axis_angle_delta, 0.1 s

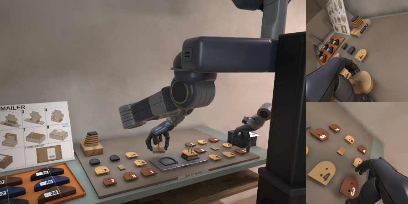R 492 -242 51, 2 1 -100, 97 24 2, 74, tips 15 2 124, 24 91 126, 6 91 125, -10 40 66, -22 39 59. L 502 196 72, 1 2 -100, -17 -98 -2, 53, tips 15 -11 124, 24 -79 125, 6 -79 125, -10 -43 56, -22 -41 51. Base. Camera -574 486 497, 96 -23 -18, -23 -97 1

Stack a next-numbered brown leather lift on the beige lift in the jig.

right position: 0.0 0.0 0.0; gripper: 7.4; thumb: 0.0 -0.1 0.0; index: 0.0 0.0 0.0; middle: 0.0 0.1 0.0; ring: 0.0 0.0 0.0; little: 0.0 0.0 0.0
left position: -2.6 -1.2 0.1; rotation: -0.01 0.06 1.00 9.5; gripper: 3.8; thumb: 0.1 -2.3 -0.4; index: -0.1 1.2 -0.2; middle: 0.0 1.1 -0.3; ring: 0.0 0.1 0.0; little: 0.1 0.1 0.1
base: 0.0 0.0 0.0
